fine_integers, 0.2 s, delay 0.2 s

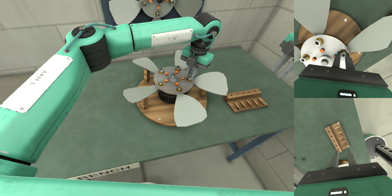R 555 -475 207, 0 1 -100, -100 -2 0, 26. L 604 -171 132, 0 0 -100, -64 -77 0, 16. Base. Head 3 50. Camera 132 0 532, 64 3 -77, 5 -100 0
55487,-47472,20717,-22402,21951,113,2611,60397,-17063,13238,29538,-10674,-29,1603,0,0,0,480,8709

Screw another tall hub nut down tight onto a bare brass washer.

55490,-47475,20711,-22405,21956,104,2611,60500,-16977,13328,29546,-10768,77,3103,4,0,-3,453,8716
